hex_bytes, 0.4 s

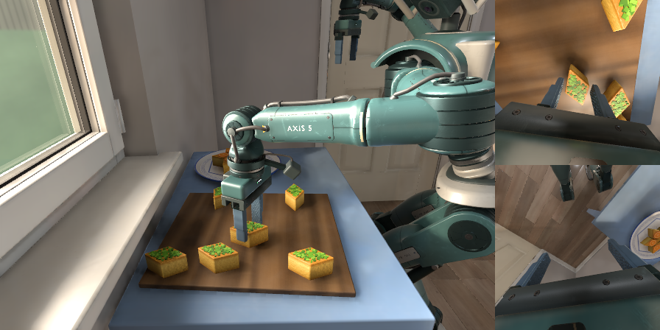R 338 95 1111, 0 100 0, -64 0 -77, 110. L -12 354 506, 0 100 0, -50 0 -87, 51. Base. Camera 1163, -2 40 92, 100 5 0

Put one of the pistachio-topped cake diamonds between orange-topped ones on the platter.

8008008008008008000008018038397FF80780295E800800800
